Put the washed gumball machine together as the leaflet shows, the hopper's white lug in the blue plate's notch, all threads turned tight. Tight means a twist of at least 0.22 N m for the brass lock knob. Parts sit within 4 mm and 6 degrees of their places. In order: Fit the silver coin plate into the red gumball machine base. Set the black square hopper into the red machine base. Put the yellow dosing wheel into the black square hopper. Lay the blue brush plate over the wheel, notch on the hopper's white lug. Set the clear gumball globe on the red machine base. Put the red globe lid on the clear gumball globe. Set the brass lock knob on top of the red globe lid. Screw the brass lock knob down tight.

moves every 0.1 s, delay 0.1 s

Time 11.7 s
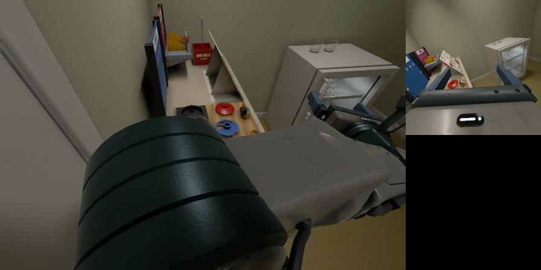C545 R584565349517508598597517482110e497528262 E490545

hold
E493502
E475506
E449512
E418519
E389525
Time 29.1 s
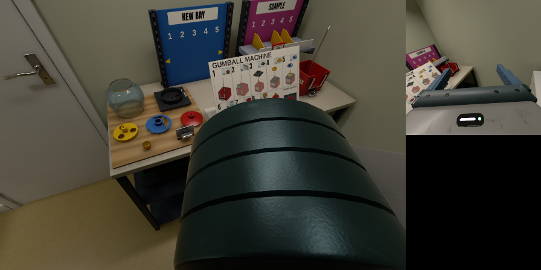C549 R627564303558508581580517442110e511527261 E515549

B517500524
B514500520
B511500518
R501500499 B509500514
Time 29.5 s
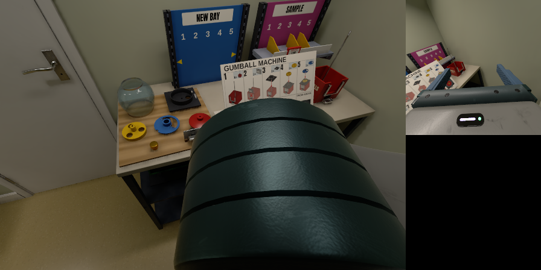C549 R627564303558508581580517442110e511527261 E515549

B506500511
B503500507
hold
hold
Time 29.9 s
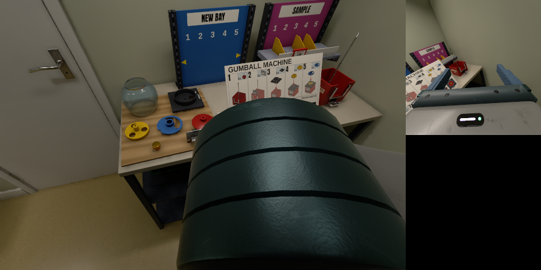C549 R627564302558508581580517442110e511526262 E515549

hold
B500500500
R500496500e500497500
R500491500e500491500
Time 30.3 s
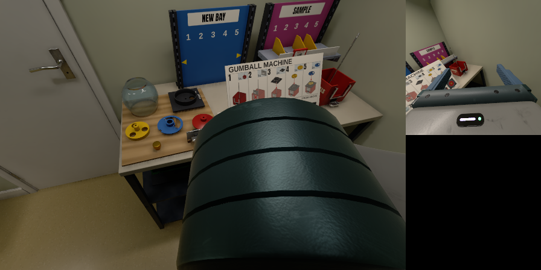C549 R627564302558508581580517442110e511526262 E515549

R500485500e500484500
R500480500e500480500
R500475500e498479500
R500473500e498479500
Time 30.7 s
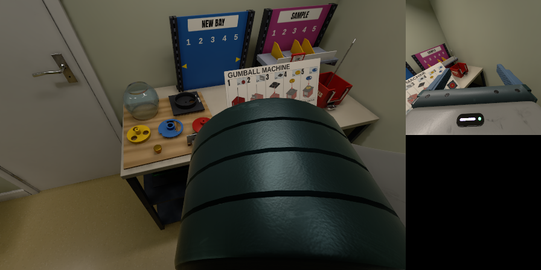C549 R627563302558508581580517442110e511528262 E515549

R500476500e499479500
R500478500e500479500
R500479500e500479500
R500478500e500479500
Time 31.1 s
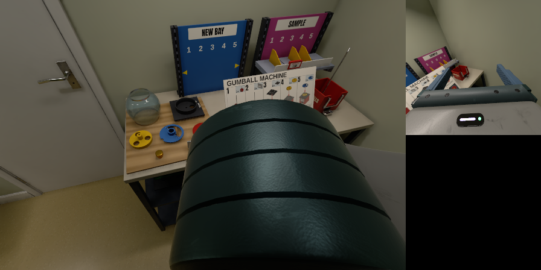C549 R627562302558508581580517442110e510527262 E515549

R500479500e501478500
R500479500e501477500
R500477500e500477500
R500477500e500478500
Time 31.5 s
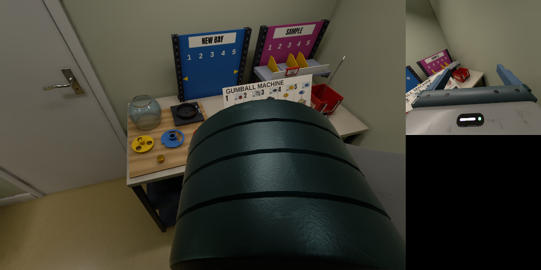C549 R627562302558508581580517442110e510527262 E515549

R500479500e500478500
R500479500e501478500
R501479500e501478500
R501479500e501478500
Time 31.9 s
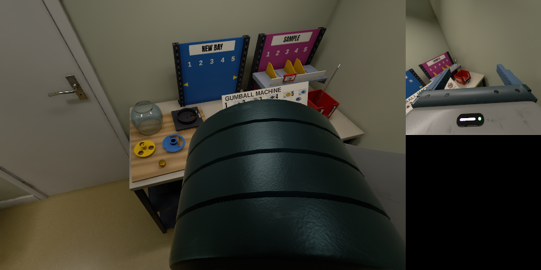C549 R627562302558508581580517442110e510527262 E515549

R500479500e500478500
R500481500e501477500
R500486500e503478500
R500492500e502487500
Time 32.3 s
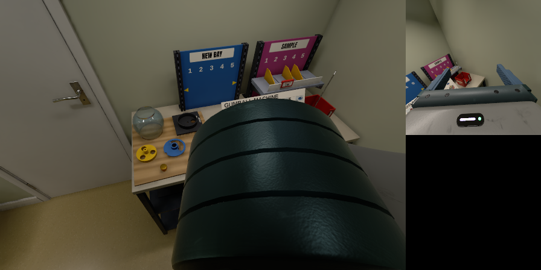C549 R627564302558508581580517442110e511526262 E515549

hold
hold
hold
R501501501500500501500
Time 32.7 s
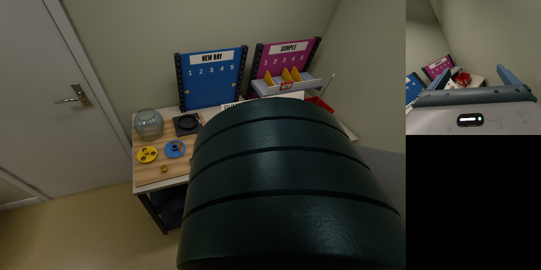C549 R627564302558508581580517442110e511526262 E515549

R501507505499499503500
R501514510497498505500
R501521515496497508500e510496492
R500528520494496511500e514494489
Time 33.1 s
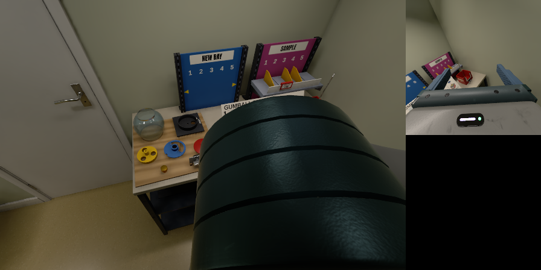C549 R627569306555514582580521443110e514525260 E515549

R498536524492495513500e518493489
R495543528490495514500e522493491
R490549532488494515500e525493491
R485553534486493516500e529492492
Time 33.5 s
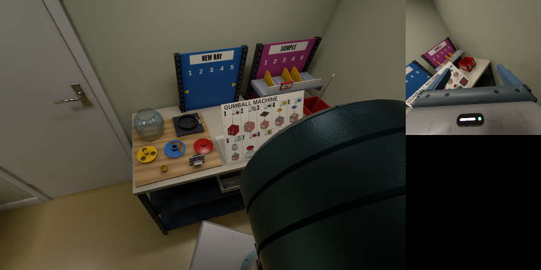C549 R625586317544536583579529446110e523522256 E515549

R480557534484493515500e533493495
R475560534482493513500e536494499
R469561534480492511500e538495503
R464560533479491509500e539497508
